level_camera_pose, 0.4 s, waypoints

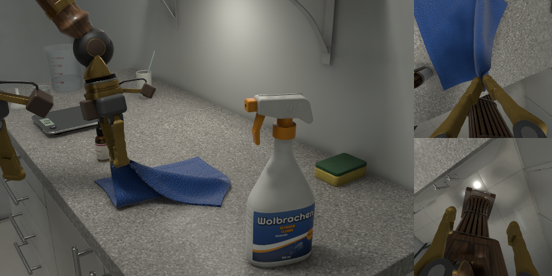R -279 284 521, 0 100 0, -19 0 -98, 100. L -173 377 814, 17 97 -19, 51 -25 -83, 2. Camera 1337, -1 38 92, 100 2 0
R430571380500600500481500402100 L457594454517597481551475417002

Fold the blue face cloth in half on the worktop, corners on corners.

L454596456519596481550474418000
